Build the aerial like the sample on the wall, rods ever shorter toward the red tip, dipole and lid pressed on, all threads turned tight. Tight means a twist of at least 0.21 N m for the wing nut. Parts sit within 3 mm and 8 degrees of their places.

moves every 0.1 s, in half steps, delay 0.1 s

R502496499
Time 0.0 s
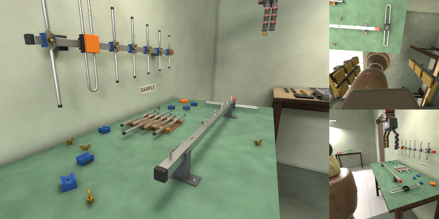C516 R614471468501600500540500592132e682357402

R502490499
R500480500
R491474504500510500500
R475476510500522500460
R448500524500542500460
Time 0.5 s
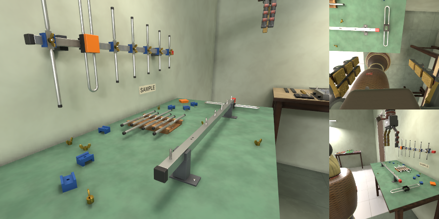C516 R613467469501600500544500590131e683357402

R419530541500566500460
R398562552500584500460
R385580555500592502460
R383588555501596502460
R385588555501598502460
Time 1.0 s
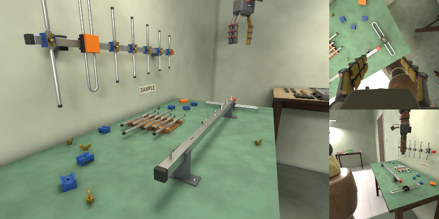C516 R588480481501600499591499541092e663365417

R385588555503598503460
R383588555503598503464
R385588555503594503500
R387588554503592505500
R401588547503584505500
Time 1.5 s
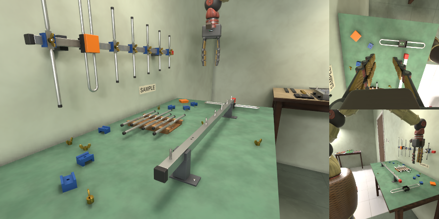C516 R556504496502600499589498455046e635389436

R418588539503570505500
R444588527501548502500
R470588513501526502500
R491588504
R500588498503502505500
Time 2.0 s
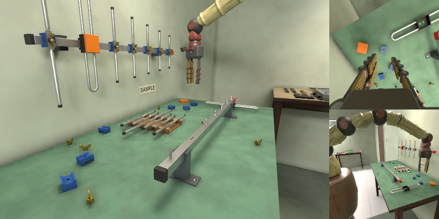C516 R540529504502600499559498419042e618416446

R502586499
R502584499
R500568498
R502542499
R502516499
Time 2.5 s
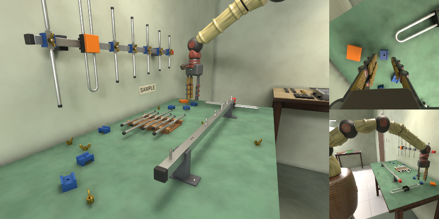C516 R540551504500600500559500419042e615429448

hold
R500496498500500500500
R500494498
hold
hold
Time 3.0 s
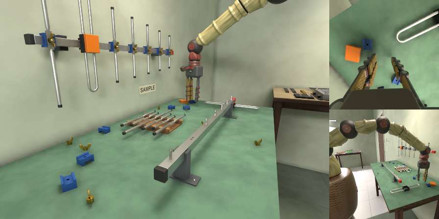C516 R540552504500600500559500419042e614430449

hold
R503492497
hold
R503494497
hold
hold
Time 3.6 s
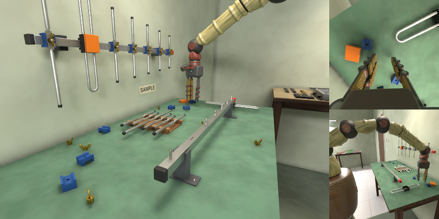C516 R540551504500600500559500419042e614430449

R498496491500504500500
R492496482500510500500
R478494455500524500500
R464494431500540500500
R456496414502546500500
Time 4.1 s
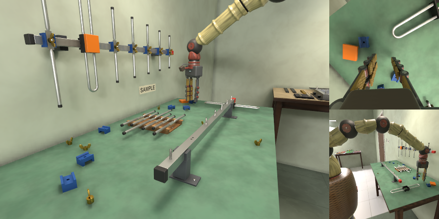C516 R538551500500600500552500414042e613429446

R459498417500546500500
R472498439500532500500
R485496469500518502500
R497496489
hold
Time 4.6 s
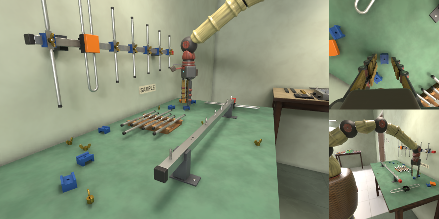C516 R529552483500600501521501402042e608428437

hold
hold
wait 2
R504496501
hold
R502496500
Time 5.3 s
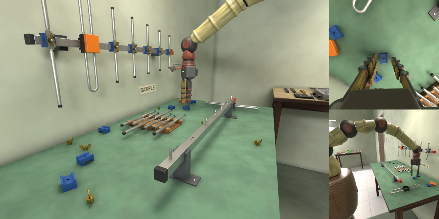C516 R528551483500600500521500402042e608427437

hold
hold
R502502500
R502506500
R504516501
R502520499500502500479
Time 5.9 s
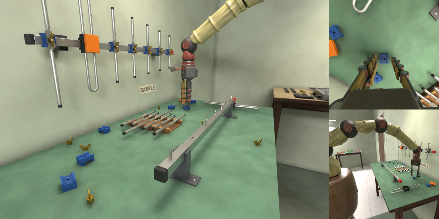C516 R528552483500600500521500402042e608429437

R504518499
R502510499500500500500
hold
hold
hold
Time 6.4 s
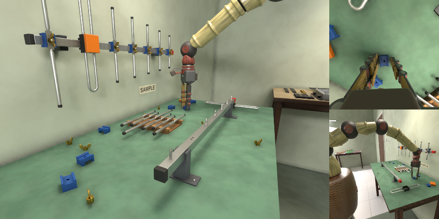C516 R528557483500600500520500402034e607431438

hold
R502488500
R502474499500500500495
R503446497500498500500
R507420489500490500500
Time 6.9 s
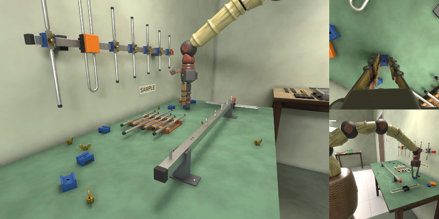C516 R528555483500600500520500402025e608430438

R514402470500470500500
R522400446500446498500
R530422423500422498500
R536450406499404498500
R539478396499394498500
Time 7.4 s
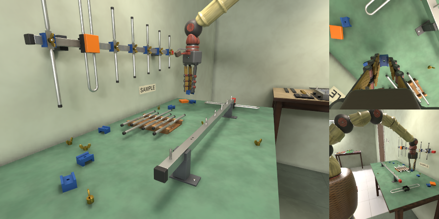C516 R532533473499600501555501416025e614409430

R539490396499392498500
R541498397499392498500
R541498397499394498500
R540498399498394500500
R540496399498392500500
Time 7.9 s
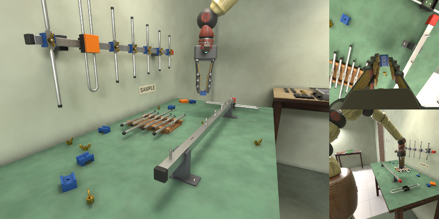C516 R542530445500600501600500499025e621395415

R540498401499394498500
R537498404500400498500
R532502424498418500500
R524502446498442500500
R513512474498468500500
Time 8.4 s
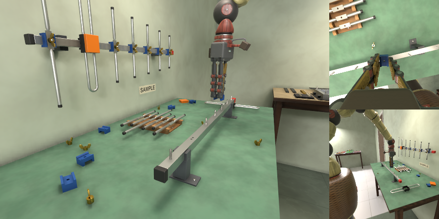C516 R551530420500600501562499578025e626388402

R504518491498488500500
R502512499
hold
R504494501
hold
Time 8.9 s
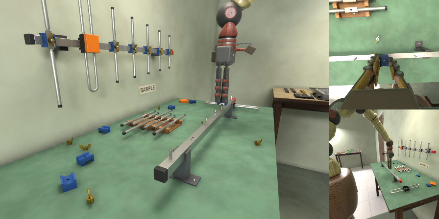C516 R553534416501600500550500587025e625389401

hold
hold
R501498502
R501498502
hold
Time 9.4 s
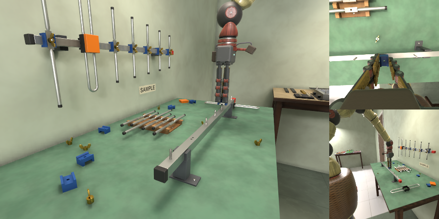C516 R553534416501600500550500587025e625389401

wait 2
R503498503
R503500505
R503502505
R501506504
R501508502
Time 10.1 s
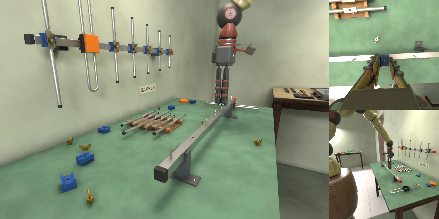C516 R553535417501600500550500587025e625389402

R504508501
R504508501
R504510501
R504510501
R504508501
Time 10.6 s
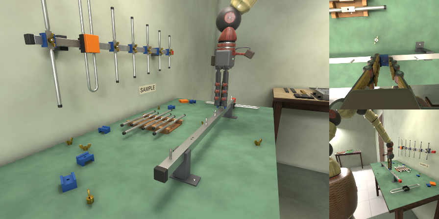C516 R553538417501600500550500587025e623391402

R504508501
R502508500
R502506500
R502502500
hold
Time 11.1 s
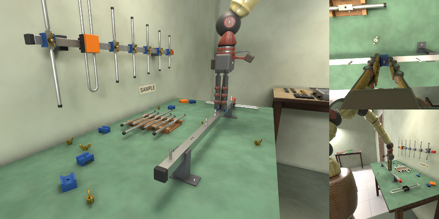C516 R553541417501600500550500587025e622393402

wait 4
R504496501
hold
hold
R502496499500500500510
R502498499500500500508
R504498501
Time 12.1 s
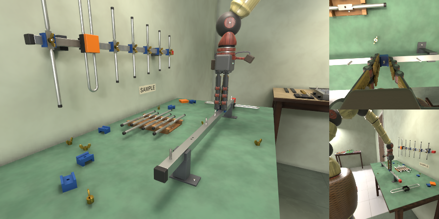C516 R553541417501600500550500587025e622393402

hold
R504496501
hold
hold
hold
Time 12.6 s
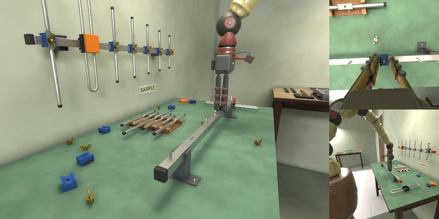C516 R553541417501600500550500587033e622393402

R502496500
R502490500
R502480500
R504460501
R504442501
R502430500
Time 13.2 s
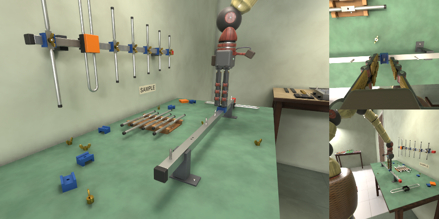C516 R553536417500600500550500587034e624391402

R502432500
R502452500500500500500
R501474502
hold
hold
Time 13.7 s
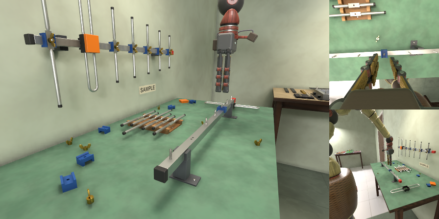C516 R553524417500600500550500587034e630384401

hold
hold
hold
R504496501 B504505500
B511515500
B519526500
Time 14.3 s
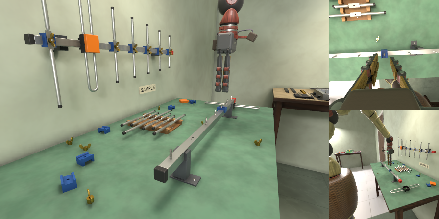C516 R553524417500600500550500587034e629384400

B526534499
B531541499
B533545500
B534546500
B533544499
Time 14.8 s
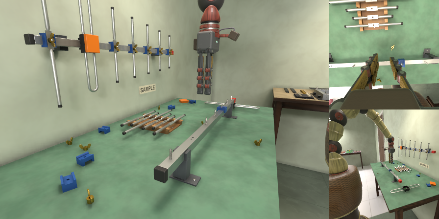C516 R532524405500600500550500586034e609384389

B530539499
B524532500
B517523500
B510513500
hold
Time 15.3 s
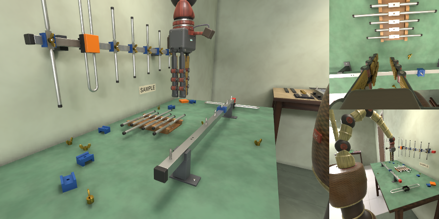C516 R511524394501600500550500586034e589383378

hold
hold
hold
hold
R500488500500500500506
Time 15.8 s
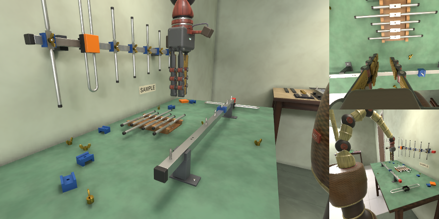C516 R511523394500600500550500586034e587384377

R501474502
R489468503502498507500
R469474500503496513500
R436486500507492520500
R405494500511488530500
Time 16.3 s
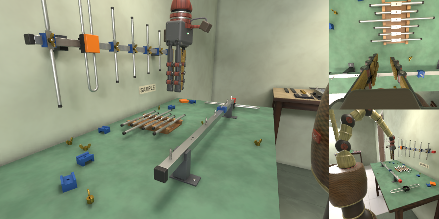C516 R507519394496600501549501587037e589382376

R382498501515486537500
R373498503518486542500
R376508501520486544500
R380522502518486542500
R396544504516488535500
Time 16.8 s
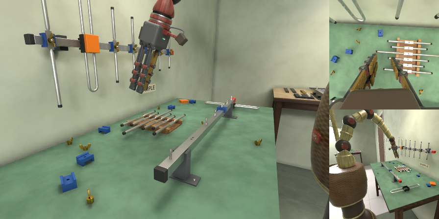C516 R476520394464593512538502593040e582388373

R409560508512490526500
R423574517508494517500
R432576530
R453580529500500506500
R472574522501500504500
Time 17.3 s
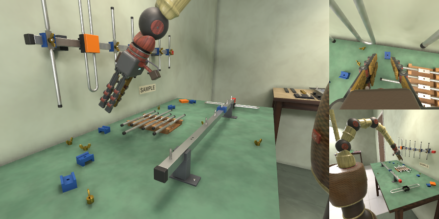C516 R452537397447583518531500595040e568409374

R491556510
R499528504
R504508501
hold
R504498501
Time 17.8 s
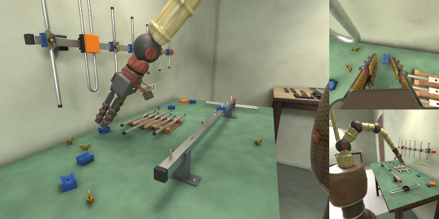C516 R448550400446582518531500595040e563421376

hold
hold
R500500506500506500500
R497506512500512500500
R490520514500510502500
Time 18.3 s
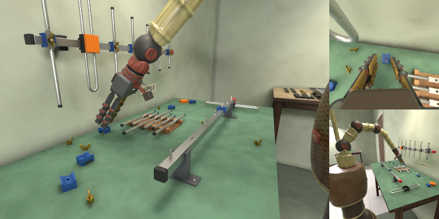C516 R448550401446582519533500595040e563422376

R486528515500508502500
R487524511
R490512506
hold
R504496501
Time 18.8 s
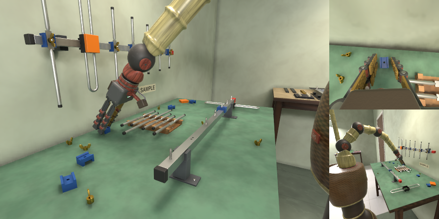C516 R444557404447582522538500592040e561431376

R504494501500500500481
hold
hold
hold
hold
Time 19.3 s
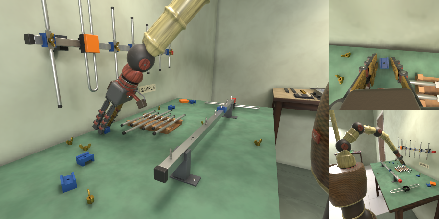C516 R444557404447582522538500592039e560431377

hold
hold
hold
hold
hold
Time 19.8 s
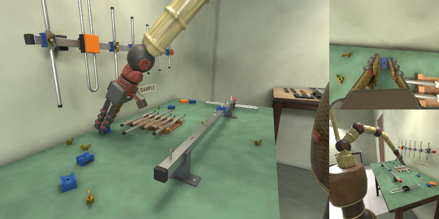C516 R444557404447582522538500592025e561431377

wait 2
R508486494
R515474483
R534460455
R554458425
R570468396
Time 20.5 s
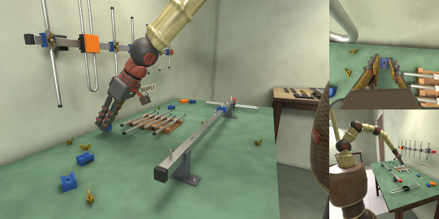C516 R448552397447582522538500592025e564426374

R577486375
R570506380
R555514398
R538526431
R525534459
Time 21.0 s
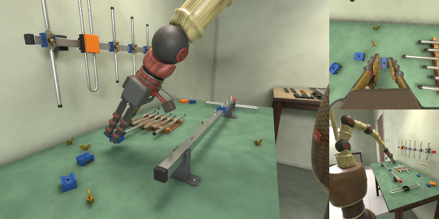C516 R465551368447582522538500592025e579423359

R513528483
R506516493500500500514
hold
hold
R504496501
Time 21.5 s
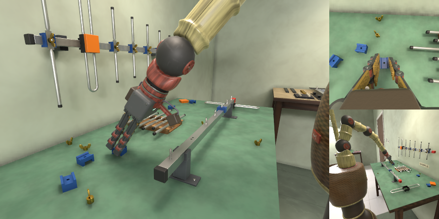C516 R467556365447582523539499592025e580428356

hold
hold
hold
hold
R504494501500500500507
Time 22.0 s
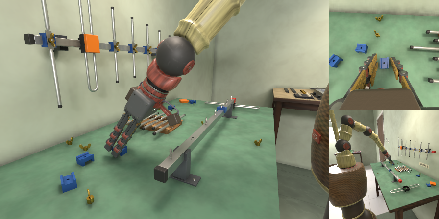C516 R467557365447582522539499592040e580428356

R504486501
R502476500
R501470502497500497500
R501470502494500490495
R501482504493500480500
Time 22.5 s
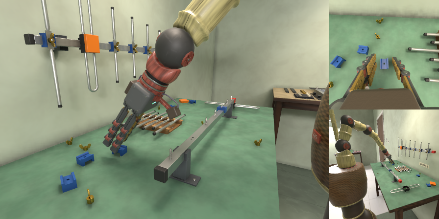C516 R467552365449583521539500592047e580424356

R500492502489500470500
R500500502487500464500
R500498502483500461500
R502498500481500460500
R502496500481500462500
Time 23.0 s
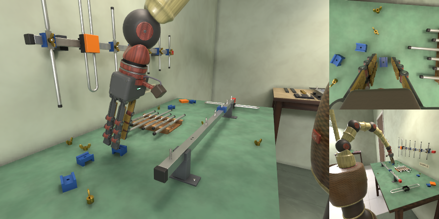C516 R466551365476596511539499592042e565416359

R502496500484500467500
R502496499489498472500
R502496500494498484500
R502496500496500493500
R504496501
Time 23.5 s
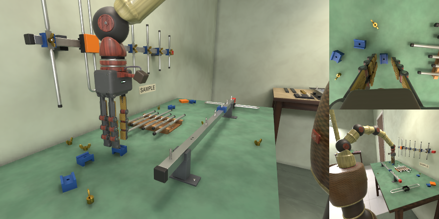C516 R466551365499600501538500593042e557425363

hold
hold
hold
R504500501
R504504499
R504512499500502500500
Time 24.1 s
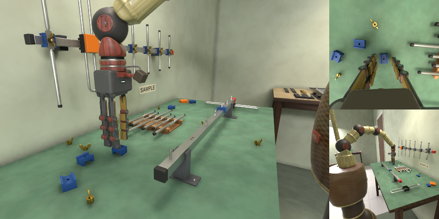C516 R466552365500600500538500592042e556426364

R504518499500502500479
R504516501
R502508500
R502500500
hold
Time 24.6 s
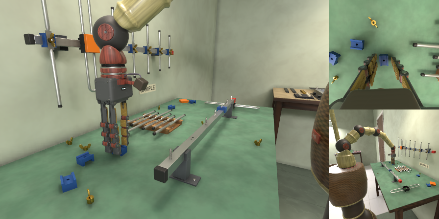C516 R466556365500600500539500592042e555428364

hold
hold
hold
hold
R502498500500500500495
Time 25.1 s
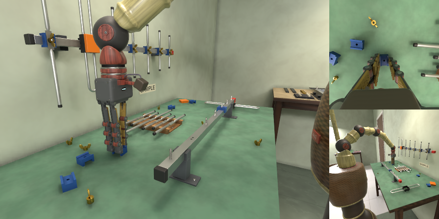C516 R466556365500600500539500592026e555429364

hold
hold
R504490501
R504478501
R504450501
R510424502
